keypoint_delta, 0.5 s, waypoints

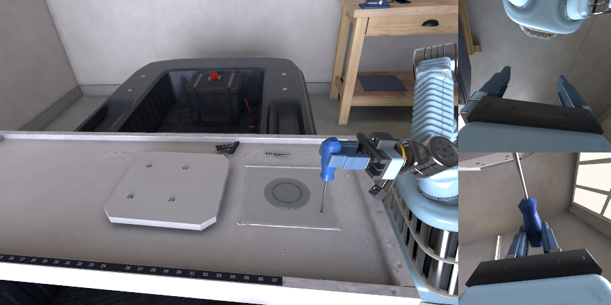R 174 351 459, -98 -19 -11, 12 -1 -99, 29. L 798 337 517, 0 100 0, 99 0 -13, 94. Camera 1298, -4 59 81, 100 7 0

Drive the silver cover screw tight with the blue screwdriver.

R483501548527503372537503434 L500500500500501500500500500
